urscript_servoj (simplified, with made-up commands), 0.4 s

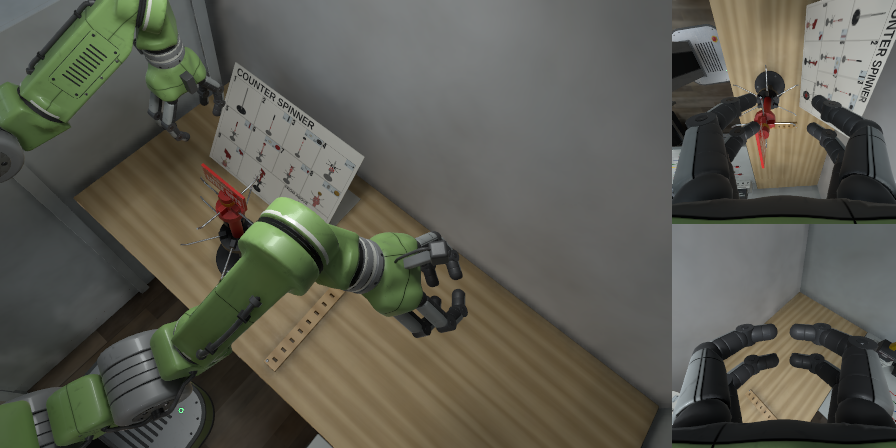R joints 30 11 87 47 123 113 -113, 550 -566 1400, 47 -67 -58, -82 -57 0, 11, tips 19 -14 130, 18 14 130, -18 14 131, -18 -14 131. L joints -22 54 46 20 115 156 -53, 636 -33 1263, 5 -6 -100, 99 -15 6, 60, tips 19 38 147, 18 -38 147, -18 -38 146, -18 37 147. Torso joints 842. Base. Camera 306 -496 1938, 40 17 -90, 54 -84 8
right: servoj([0.5198, 0.1874, 1.5122, 0.8241, 2.1392, 1.9661, -1.9645])
right: rq_move(232)
right: set_thumb([0.019, -0.014, 0.130])
right: set_index([0.018, 0.014, 0.130])
right: set_middle([-0.018, 0.014, 0.131])
right: set_ring([-0.018, -0.014, 0.131])
left: servoj([-0.3776, 0.9487, 0.8011, 0.3431, 2.0153, 2.7217, -0.9275])
left: rq_move(133)
left: set_thumb([0.019, 0.038, 0.147])
left: set_index([0.018, -0.038, 0.147])
left: set_middle([-0.018, -0.038, 0.146])
left: set_ring([-0.018, 0.037, 0.147])
set_torso([0.842])
set_base([0.000, 0.000, 0.0000])

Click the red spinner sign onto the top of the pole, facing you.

right: servoj([0.5219, 0.1916, 1.5058, 0.8220, 2.1436, 1.9609, -1.9614])
right: set_thumb([0.019, -0.013, 0.130])
right: set_index([0.018, 0.013, 0.130])
left: servoj([-0.2960, 0.6342, 1.3245, 0.1103, 1.8794, 2.8563, -1.1371])
left: rq_move(132)
left: set_thumb([0.019, 0.038, 0.146])
left: set_index([0.018, -0.039, 0.147])
left: set_middle([-0.018, -0.037, 0.146])
set_base([0.000, 0.000, -0.0001])
